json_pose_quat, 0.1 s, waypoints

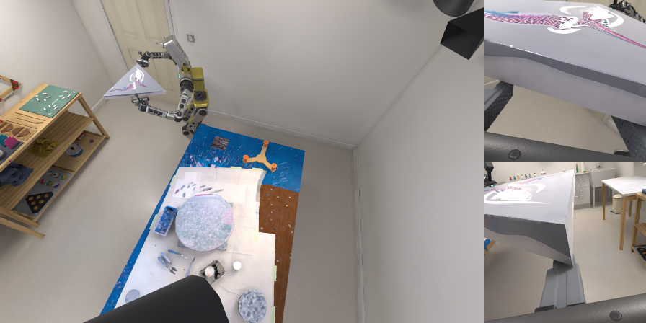R 503 -133 1119, 38 91 -15, 92 -37 8, 0. L 469 280 1117, 27 -93 -24, -96 -26 -6, 110. Base. Camera -63 1963 2489, -16 -53 -83, -98 18 7
{"right": {"position": [0.503, -0.133, 1.119], "rotation": [0.338, -0.613, -0.446, -0.557], "gripper": 0.000}, "left": {"position": [0.469, 0.280, 1.117], "rotation": [0.355, 0.613, -0.492, 0.506], "gripper": 0.110}, "base": [0.000, 0.000, 0.000]}

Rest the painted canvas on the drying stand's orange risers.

{"right": {"position": [0.502, -0.133, 1.120], "rotation": [0.337, -0.616, -0.445, -0.556]}, "left": {"position": [0.469, 0.280, 1.118], "rotation": [0.355, 0.612, -0.492, 0.508]}, "base": [-0.005, 0.000, -0.033]}
